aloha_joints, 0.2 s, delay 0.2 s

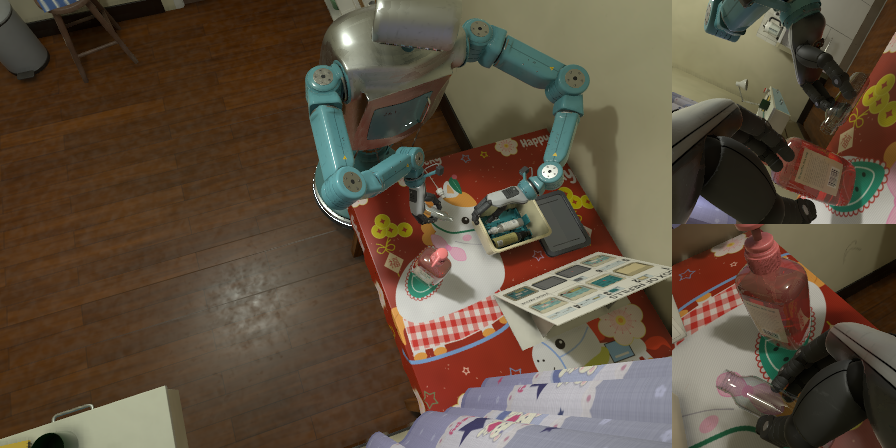R joints 99 17 -117 124 32 -81 -165, 463 5 807, 35 66 -66, 59 -70 -39, 25, tips 15 26 124, 21 66 125, 4 66 125. L joints 96 46 -99 88 -31 43 78, 554 108 866, 26 -41 -87, 24 90 -36, 41, tips 15 -19 125, 21 -75 126, 4 -75 125. Torso joints 210. Base. Camera 834 -537 2061, -34 17 -93, 39 92 3
[1.673, 0.810, -1.737, 1.530, -0.546, 0.749, 1.360, 0.43, 0.015, -0.019, 0.125, 0.021, -0.075, 0.126, 0.004, -0.075, 0.125, 1.736, 0.288, -2.048, 2.164, 0.551, -1.419, -2.873, 0.26, 0.015, 0.026, 0.124, 0.021, 0.066, 0.125, 0.004, 0.066, 0.125, 0.210, 0.000, 0.000, 0.000]

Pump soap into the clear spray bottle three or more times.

[1.669, 0.847, -1.783, 1.753, -0.498, 0.375, 1.580, 0.43, 0.015, -0.019, 0.125, 0.021, -0.075, 0.126, 0.004, -0.075, 0.125, 1.785, 0.622, -2.204, 2.327, 0.070, -1.132, -2.811, 0.11, 0.017, 0.041, 0.121, 0.021, 0.055, 0.123, 0.004, 0.062, 0.124, 0.210, 0.000, 0.000, 0.000]
